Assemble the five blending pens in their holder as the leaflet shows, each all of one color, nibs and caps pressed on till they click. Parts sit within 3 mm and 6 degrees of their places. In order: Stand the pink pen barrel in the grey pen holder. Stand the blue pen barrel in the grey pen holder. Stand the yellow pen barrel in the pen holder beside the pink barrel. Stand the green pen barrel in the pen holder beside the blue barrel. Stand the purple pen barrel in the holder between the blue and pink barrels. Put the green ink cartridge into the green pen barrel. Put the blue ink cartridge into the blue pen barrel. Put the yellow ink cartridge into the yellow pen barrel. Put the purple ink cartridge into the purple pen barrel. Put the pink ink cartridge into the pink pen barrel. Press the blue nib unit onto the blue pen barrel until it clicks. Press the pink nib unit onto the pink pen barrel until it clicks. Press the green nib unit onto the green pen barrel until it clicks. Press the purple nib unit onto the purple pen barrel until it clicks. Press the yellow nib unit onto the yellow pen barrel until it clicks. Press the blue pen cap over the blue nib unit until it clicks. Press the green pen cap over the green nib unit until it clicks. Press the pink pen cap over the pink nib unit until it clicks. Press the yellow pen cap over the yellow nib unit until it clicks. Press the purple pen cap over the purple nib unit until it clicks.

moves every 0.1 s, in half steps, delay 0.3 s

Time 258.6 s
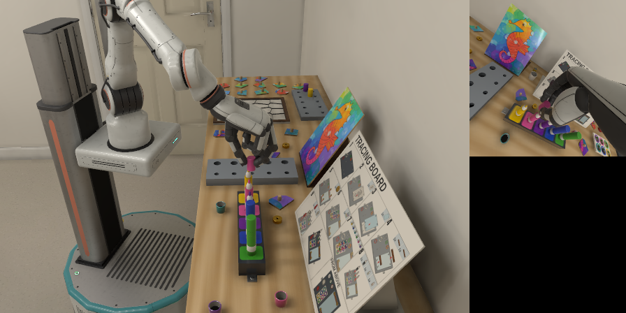C531 R505642481504600502600496500012t521548676i534581678m509583677r485561579l469559572e416558561

Rm500496499
hold
hold
hold
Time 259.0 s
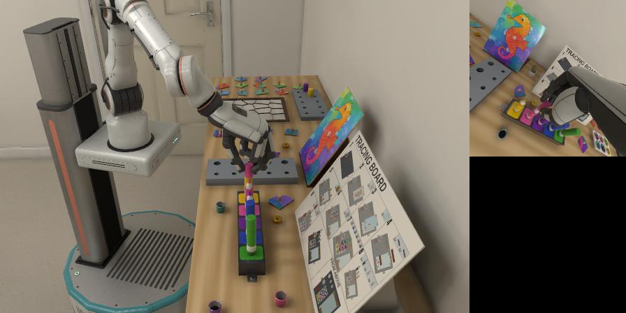C531 R504644479504600501600496500012t521548676i534581678m509583677r485561579l469559572e416558559

hold
R500498504
hold
hold
hold
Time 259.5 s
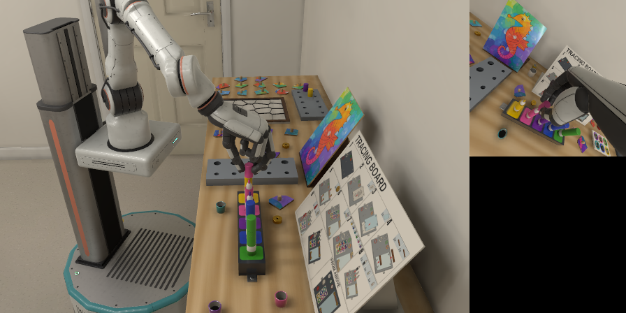C531 R504644479504600501600496500012t521548676i534581678m509583678r485561579l469559572e416558559

R497508501503500499500t504525492i497483494m500491496r500500501l501500501
R497520501504500498500t506539484i495476490m499484492
R497528501t507543481i495474489m499482491
R499528502t507543481r500501499
R499526502l500500499
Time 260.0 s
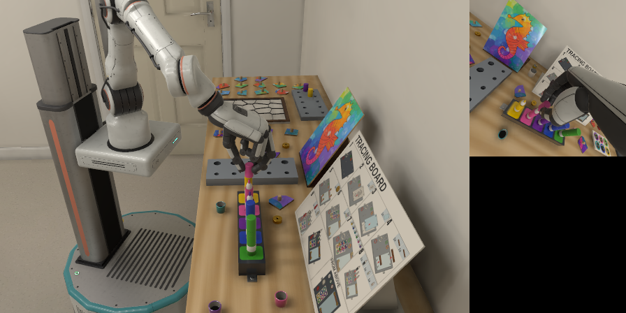C531 R504645480504600501600496500012t521549676i534581678m509582677r485561580l469559573e416558559

R499524502m499482491
R496522502m499481490
R496518502
R496518502
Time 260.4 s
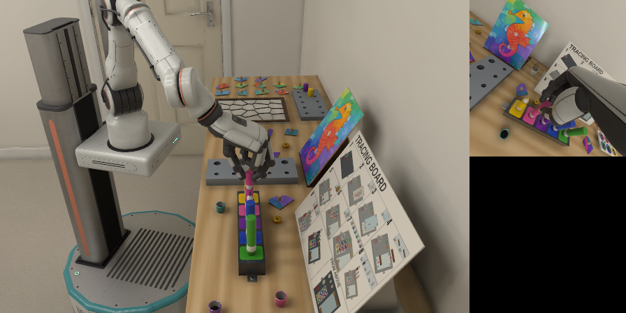C531 R504651479505600503600495500008t521551676i536578677m509583677r486561580l469559573e417559557

R496526502
R496532502
R496536502t506542481i493481492
R496536502
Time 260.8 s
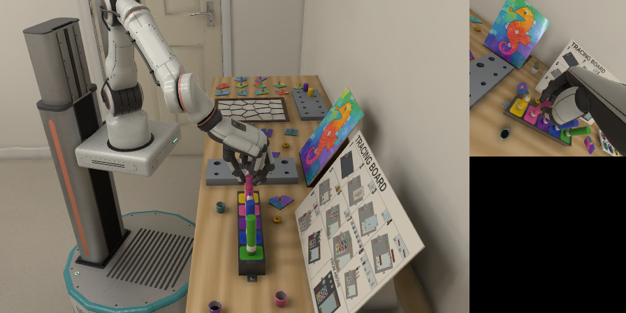C531 R503654480505600502600495500008t521551676i537578677m509583677r486561580l469559572e417559557

R496536502502500504500
hold
hold
R498518503t503522493i496490497m500489496
